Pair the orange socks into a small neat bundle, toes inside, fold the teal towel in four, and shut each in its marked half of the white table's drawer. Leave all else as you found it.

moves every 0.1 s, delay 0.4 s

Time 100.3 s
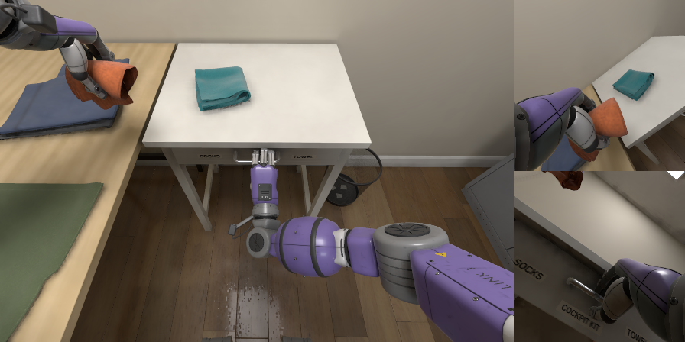C556 R501630346500537593500407537023t515527624i521566626m504565625r488567622e556590272 L429566343500600504494504400025t516474624i521432625m504436626r487439622e380531259 E500556

Rt500504500i500494500m500495500r500494500
Rt500504500i500493499m500495500r500494500
Rt500504500m500495500
Rt500504500m500497500r500497499
Rt500505500i500499500
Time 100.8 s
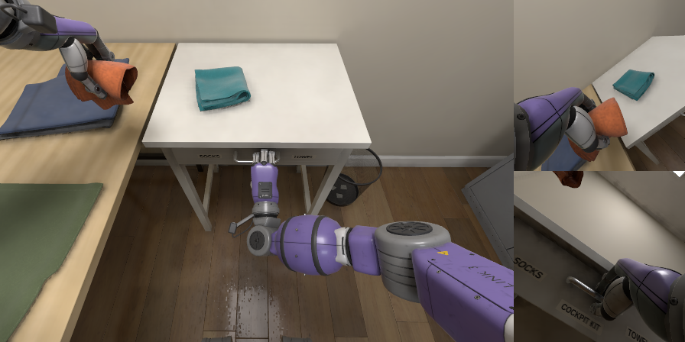C556 R501630347500539592500408539010t515532624i521557626m504556625r487558622e557589272 L429566343500600504494504400025t516474624i521432625m504436626r487439622e380531259 E500556

Rt499505500i500501500
Rt500505498i500497499m500498499r500498500
Rt502518492i499490495m501494497r500496500
Rt504529485i498483492m501491495r501496498
Rt504532483i498482491m501492495r501494497
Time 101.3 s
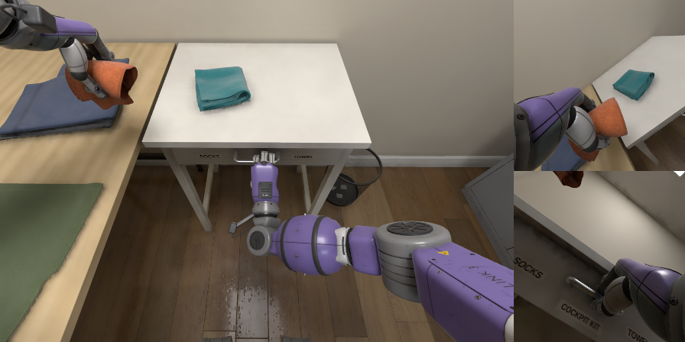C556 R501630347500539592500408539000t515538625i521551625m504550625r487551621e557589272 L429566343500600504494504400025t516474624i521432625m504436626r487439622e380531259 E500556

Rt504530484
R499498497r501496498
R499498493i498482491m500494497
R500498485
R500498475
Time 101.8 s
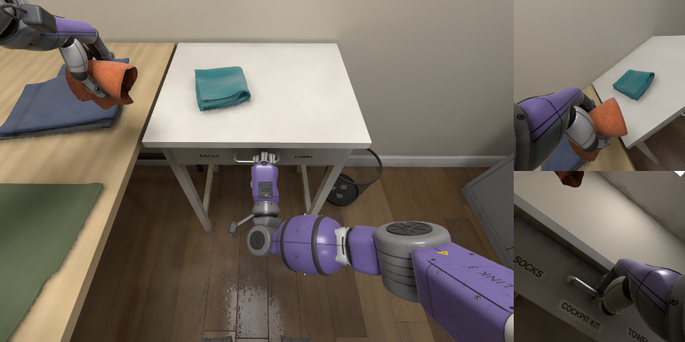C556 R501630347500539592500408539000t515542623i522549624m504546623r488549621e557589272 L429566343500600504494504400025t516474624i521432625m504436626r487439622e380531259 E500556

R499498465e511504491
R500498457i498481491e511505488
R500498451e511507484
R500499445m501494497e510509481
R500499443t504530484i498481490r500497499e510512474
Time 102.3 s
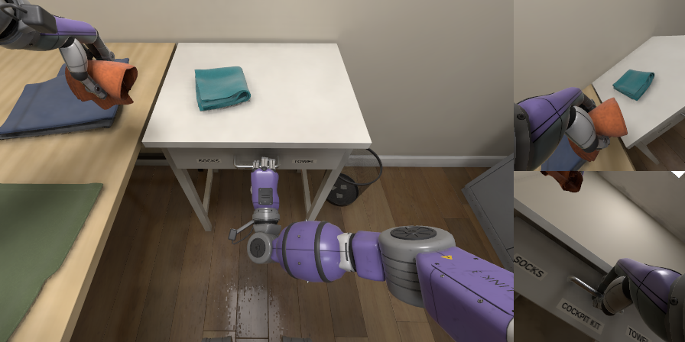C556 R501630343500539592500408539000t515542623i521549625m504545623r488549621e559590270 L429566343500600504494504400025t516474624i521432625m504436626r487439622e380531259 E500556

R500499445i498480490e510515463
R500499446e510516455
R500499446r501496498e508514451
R500499448e506510455
R500499454e504506460
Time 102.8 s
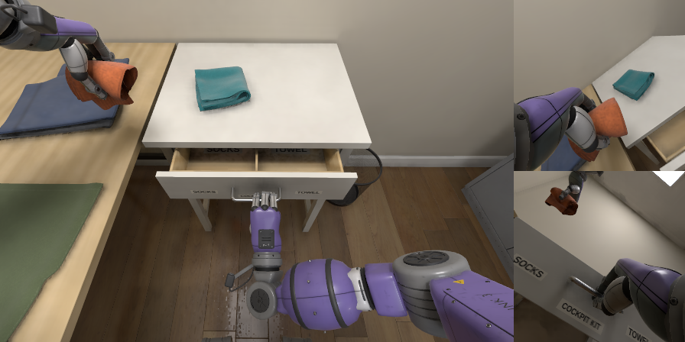C556 R501630315500539592500408539000t515542623i521549625m504545623r488549621e565595260 L429567343500600504494504400025t516474624i521432625m504436626r487439622e380531259 E500556

R501499462e503504467
R501499468e502502474
R501499477r501497499e501501481
R501499489t504531485
hold
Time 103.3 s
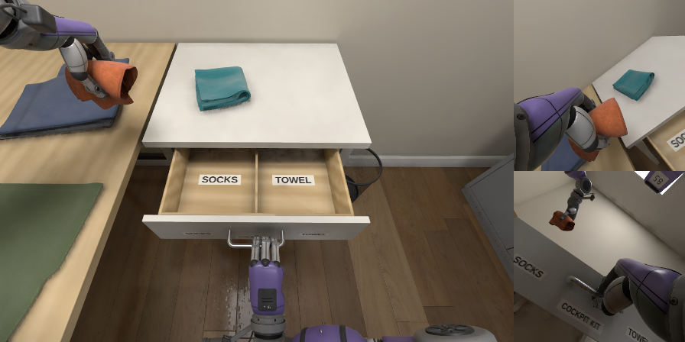C556 R501630288500539592500408539000t515541623i521549625m504545623r488548621e568601237 L429566343500600504494504400025t516474624i521432625m504436626r487439622e380531259 E500556

hold
Rt504531484 L519508491
L537516483499499500500
L544519480
Ri498480489 L544519480499500500500
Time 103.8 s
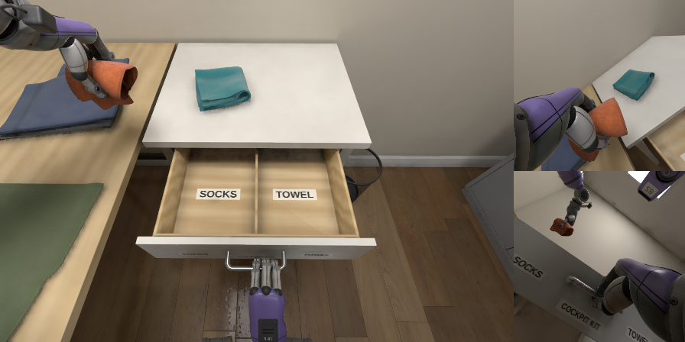C556 R501630278500539592500408539000t515541624i521549625m504544623r488548621e569602229 L429566343500600504494504400025t516474624i521432625m504436626r487439622e380531259 E500556

L544519479499500500500
L544519480498499500500e518510525
L543520480e521511526
L540521481e522514524
L534527482499500500500
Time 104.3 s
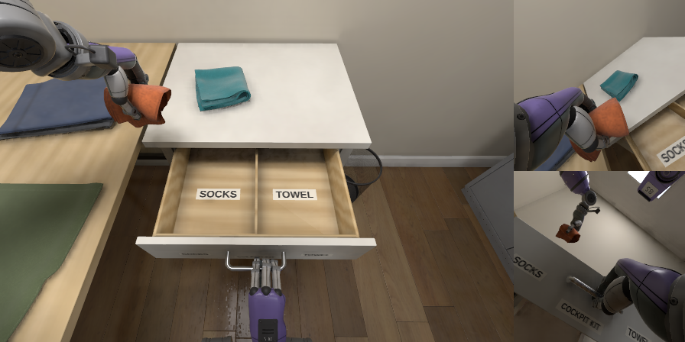C556 R501630278500539592500408539000t515541624i521549625m504544623r488548621e569602229 L446574335500600503495503400025t515474624i521432625m504436626r487439622e384535265 E500556

L525531486
L516538488
L509545490
L504548492e504522494
L501550493e503520492
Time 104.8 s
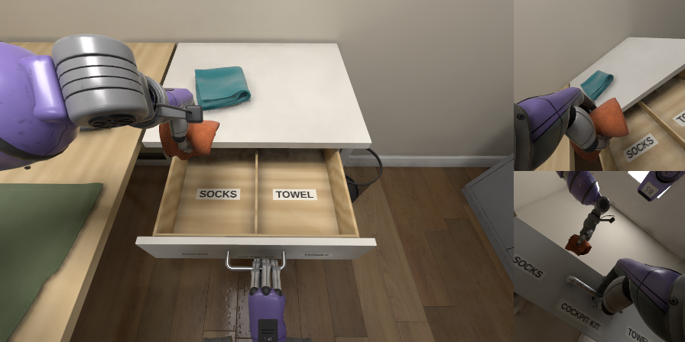C556 R501630278500539592500408539000t515541624i521549625m504544623r488548621e569602229 L468586325500600501496501400025t515474624i521432625m504436626r487439622e394542277 E500556

L500551495500500500500e504521492
L500551497e506522492
L500545499e506520493
L500541499e506517494
L500534500e506514496
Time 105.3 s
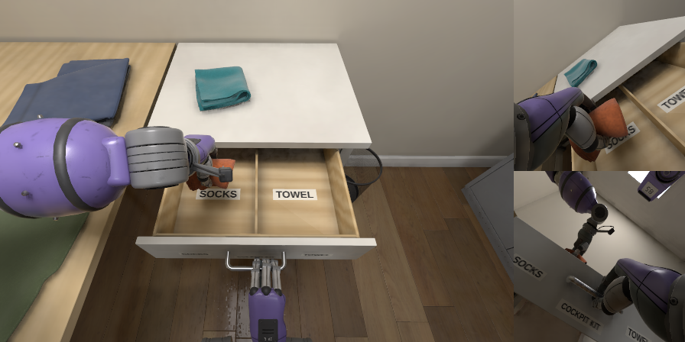C556 R501630278500539592500408539000t515541624i521549625m504544623r488548621e569602229 L473610320500600500496500400025t515474624i521432625m504436626r487439622e399554276 E500556

L500525500e505511497
L499514500e503506498
L500504499
Rt504530485
hold
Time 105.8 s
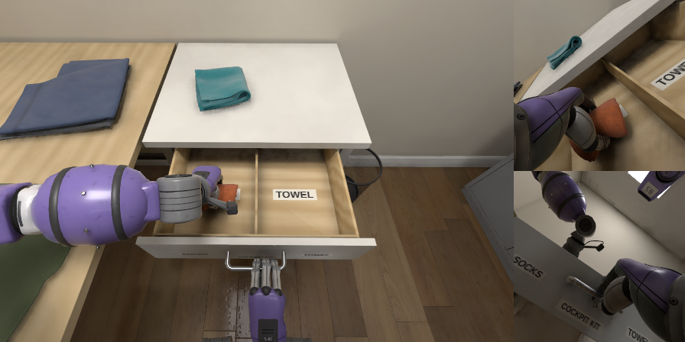C556 R501630278500539592500408539000t515541624i521549625m504544623r488548621e569602229 L473632320500600500496500400025t515474624i521432625m504436626r487439622e402565273 E500556

Lt500498500
Lt500506501i500494501m500492501r500492502
Lt500519501i500481501m500483501r500482502
Lt500527500i500474500m500471500r500470500
Lt500523499i500479499
Lt500512499m500485499r501486499
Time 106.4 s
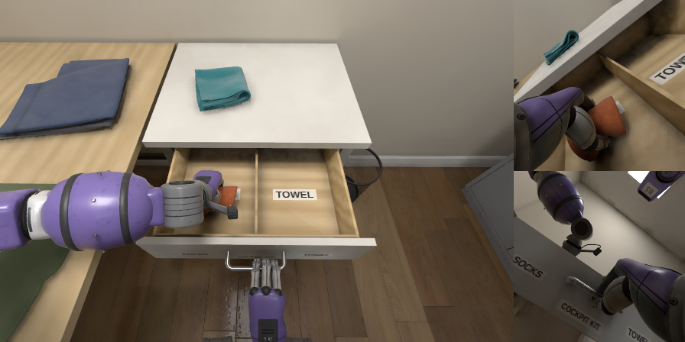C556 R501630278500539592500408539000t515541624i521549625m504544623r488548621e569602229 L473637320500600500496500400025t515474625i521432625m504436626r487439622e403566273 E500556

Lm500494499r500492499
hold
hold
hold
hold
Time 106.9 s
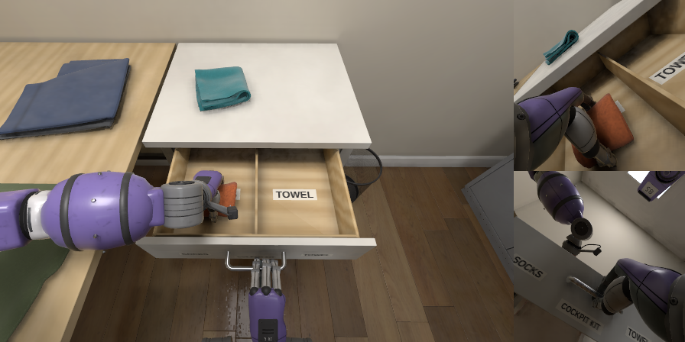C556 R501630278500539592500408539000t515541624i521549625m504544623r488548621e569602229 L473637320500600500496500400084t515503625i521403626m504405626r488407622e403566273 E500556

Rt505530485i498480489
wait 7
Rr500498499 L500495500
L500490500
L500487500
L500487499
L500491500
hold
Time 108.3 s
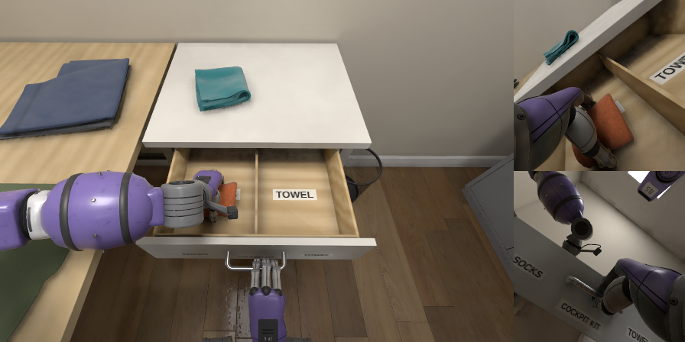C556 R501630278500539592500408539000t515541624i521549625m504544623r488548621e569602229 L473637320500600500496500400085t515503625i521403626m504403625r487403622e403566273 E500556

hold
hold
hold
hold
L501500499
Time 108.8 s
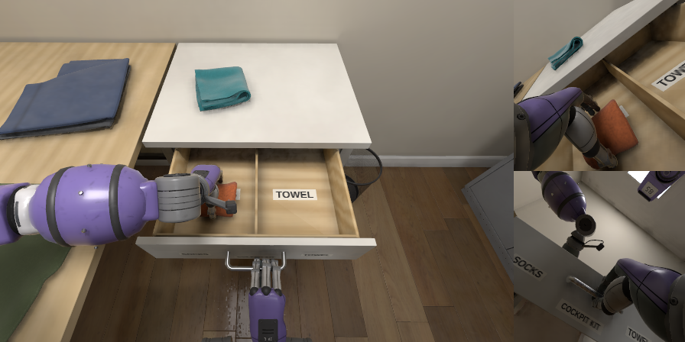C556 R501630278500539592500408539000t515541624i521549625m504544623r488548621e569602229 L473632320500600500496500400085t515503625i521403626m504403625r487403622e401564273 E500556

L501499499
hold
Rt504529486i498479489
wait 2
L500480500t500496500i500505500m500505500r500505500
L501460500t500490500i500510500e494482506
L501453502t500495500i500504500m500505500r500505500e495479509
L502455505t500497500i500504500m500505500r500505500e497480510
L504455510t500499500i500501500m500501500e501480512
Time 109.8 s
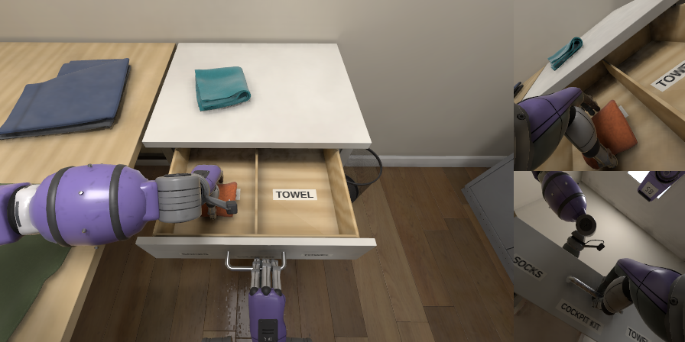C556 R501630278500539592500408539000t515541624i521549625m504544623r488548621e569602229 L473632320500600500496500400085t515503625i521403626m504403625r487403622e401564273 E500556

L506455515t500488500i500508500m500502500e505481514
L508458522t500498500i500501500m500502500e509481517
L509462528500499500500t500492500i500505500m500505500e512482518
L507469533502498500500t500504500i500497500m500501500e514485517
L505478537503496501500i500498500e516490516
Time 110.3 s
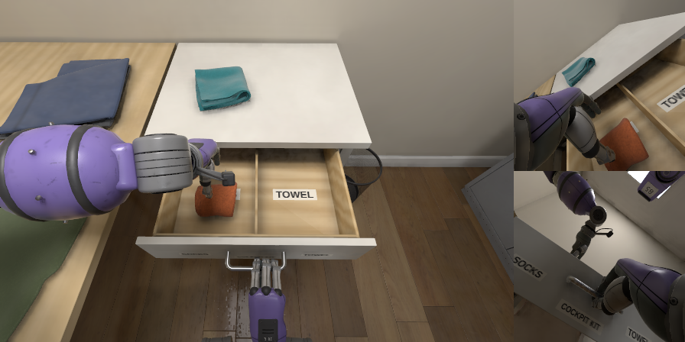C556 R501630278500539592500408539000t515541624i521549625m504544623r488548621e569602229 L474608322500600500496500400070t515496625i521411626m504411625r487411622e399554278 E500556

L503488542505493501500e517496514
L501496546507491500500e518499513
L499501547508491500500
L498503549508491501500
L499504550508491501500
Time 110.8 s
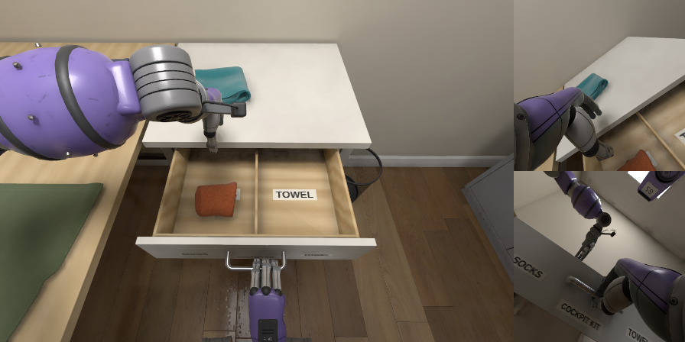C556 R501630278500539592500408539000t515541624i521549625m504544623r488548621e569602229 L477590338499600502500502400063t515492625i521414626m504413625r487412622e406545287 E500556

L499506547508491501500e527503512
L498512542507493501500e525503510
Rr500498499 L498518537505495501500
L499524527
L500526519
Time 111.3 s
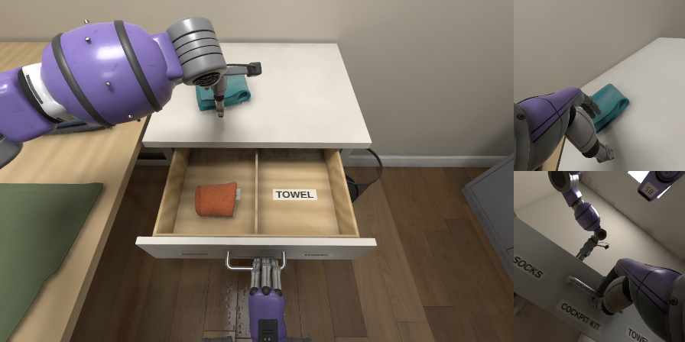C556 R501630278500539592500408539000t515541624i521549625m504544623r488548621e569602229 L477590365497599514516514402065t515493625i521413626m504413625r487412622e418546294 E500556

L500523510
L500519504
L499511500
Rt504529486i498478488 L500504499t500501500r500502500
Lt500496500i500502500m500502500r500506500
